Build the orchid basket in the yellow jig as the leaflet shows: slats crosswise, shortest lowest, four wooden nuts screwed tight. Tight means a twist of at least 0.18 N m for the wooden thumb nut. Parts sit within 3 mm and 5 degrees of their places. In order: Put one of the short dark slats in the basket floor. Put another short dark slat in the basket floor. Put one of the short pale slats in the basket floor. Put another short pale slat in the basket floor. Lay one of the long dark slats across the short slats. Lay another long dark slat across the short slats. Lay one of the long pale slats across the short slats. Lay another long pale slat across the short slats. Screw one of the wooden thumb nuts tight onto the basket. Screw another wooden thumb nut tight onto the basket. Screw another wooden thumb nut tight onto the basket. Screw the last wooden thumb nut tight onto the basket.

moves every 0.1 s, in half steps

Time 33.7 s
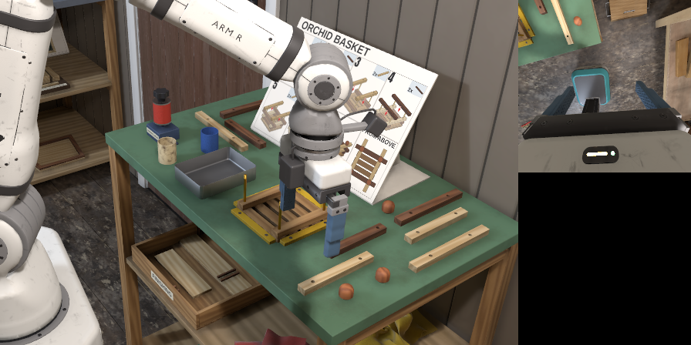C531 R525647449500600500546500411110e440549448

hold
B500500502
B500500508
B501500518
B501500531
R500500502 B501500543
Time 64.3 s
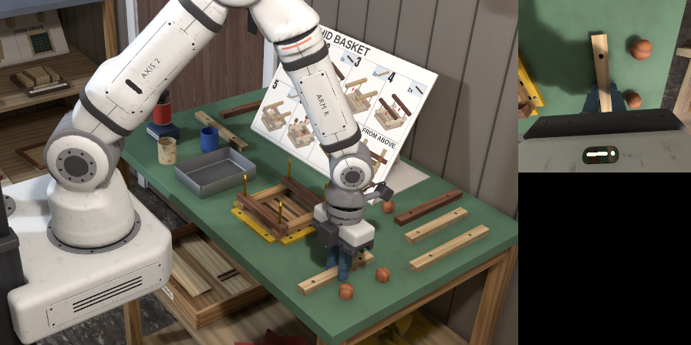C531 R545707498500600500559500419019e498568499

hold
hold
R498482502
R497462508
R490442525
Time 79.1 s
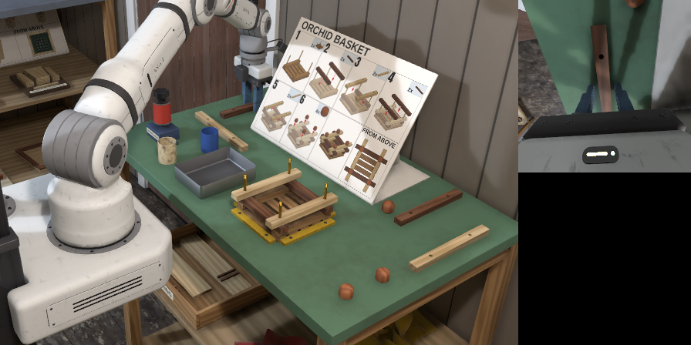C531 R503707666500600500558500419030e471608588

hold
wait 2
R500500500
hold
hold
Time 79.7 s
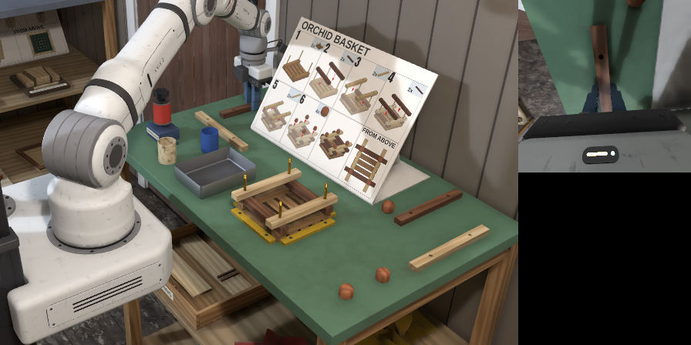C531 R503707666500600500558500419019e471609588

R500476500
R500450498
R498422498
R493410493500502500500
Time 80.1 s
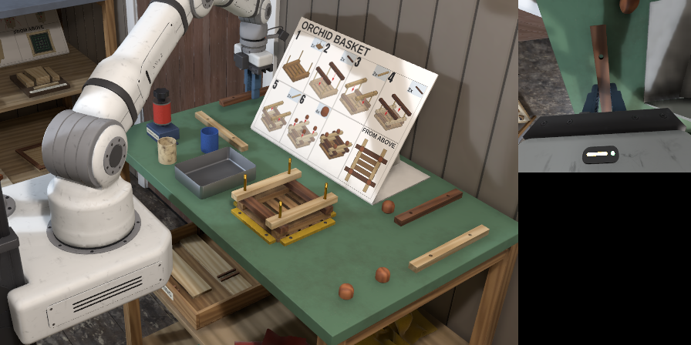C531 R503696666500600500558500418019e470604586

R476406474500508500500
R455414448500514500500
R439426425500520500500
R432440412498526502500
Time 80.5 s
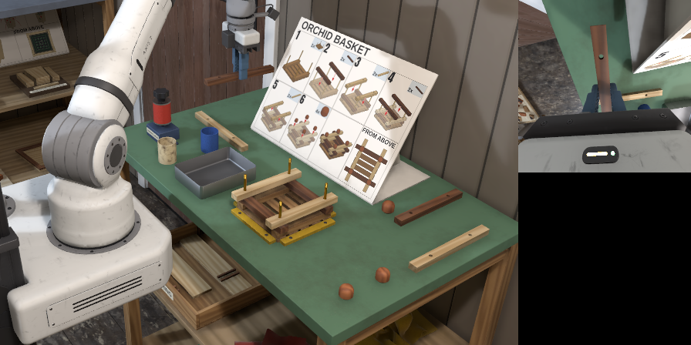C531 R493679654501600501548500412019e464585576

R429452404498528502500
R431460398498530500500
R436466391498534500500
R442472389498538500500
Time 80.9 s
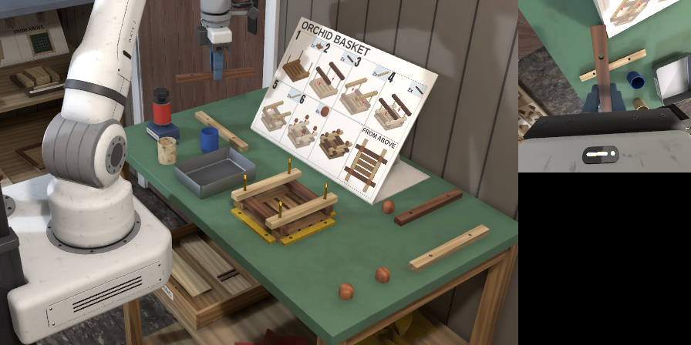C531 R480671632500600500527500404019e455566559

R451476384500540500500
R463480379500542500500
R481482373498544502500
R499488372498546502500
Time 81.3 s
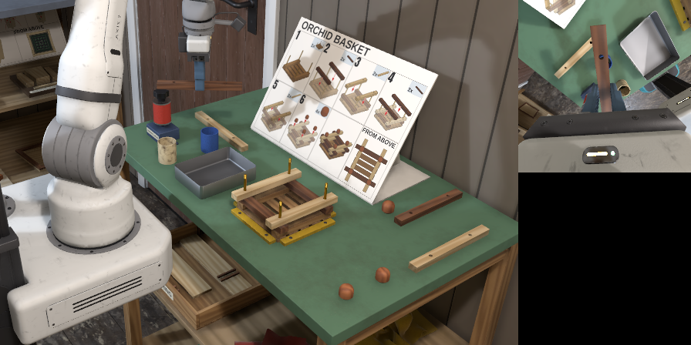C531 R474667610500600501501501400019e448554539

R519494374498548500500
R539498378498550500500
R560502388498548500500
R577506397498546500500
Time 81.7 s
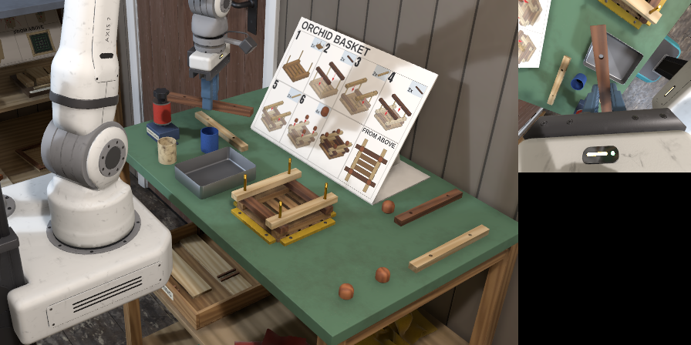C531 R483667583499600500463500407019e446548522

R588510408498544500500
R599512417498542498500
R608516426498538498500
R613522434500534498500
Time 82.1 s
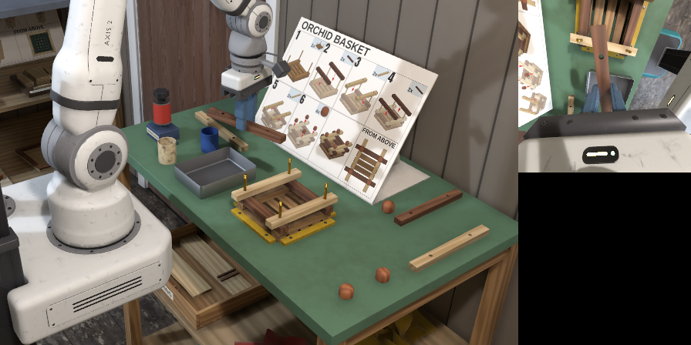C531 R501669568499600500440500420019e452549519

R615526442500532498500
R616530445498530498500
R608536454498528498500
R595542463500522498500
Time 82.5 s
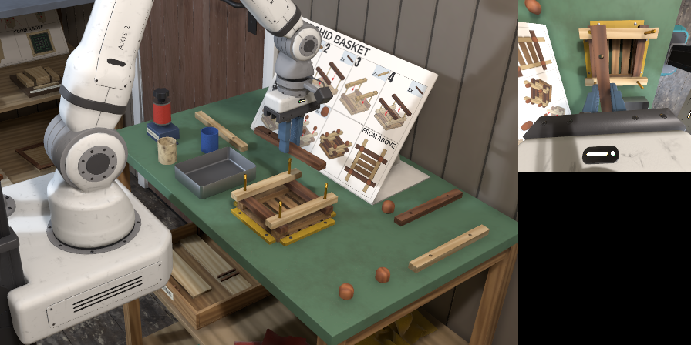C531 R526676556499600500423499436019e466553521

R568544476500514498500
R541538488500508498500
R518524496
R506508499500502500500
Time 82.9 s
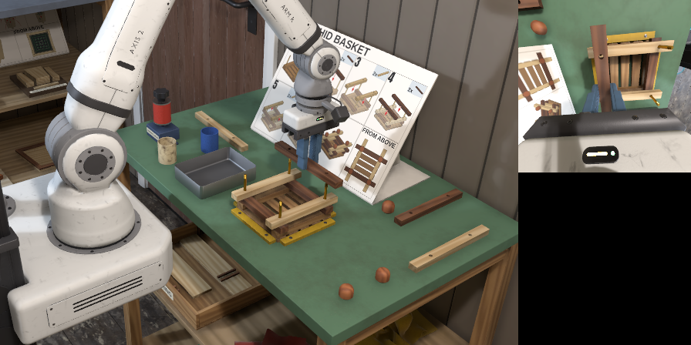C531 R533683554500600500420500440019e476557523

hold
hold
R502504500
R504506500
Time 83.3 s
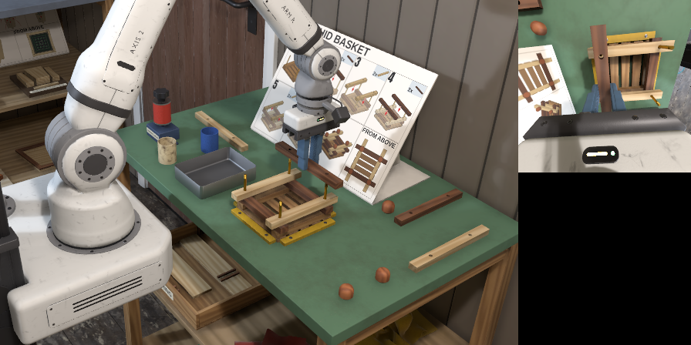C531 R533683554500600500420500441019e476557523

R502512500
R500518500
R500532500
R500542500
